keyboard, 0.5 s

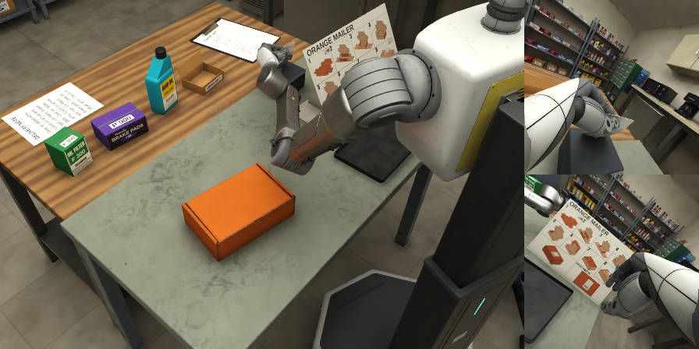R 578 842 1340, -16 98 13, -78 -21 59, 30, tips 15 28 134, 25 74 136, 6 74 135, -11 74 131. L 67 919 1444, 58 33 75, 73 21 -65, 0, tips 17 -43 134, 18 -53 135, 7 -49 67, -11 -47 60. Base. Camera 1087, 0 73 69, 100 1 0

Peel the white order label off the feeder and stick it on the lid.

L> a27 r36 s2
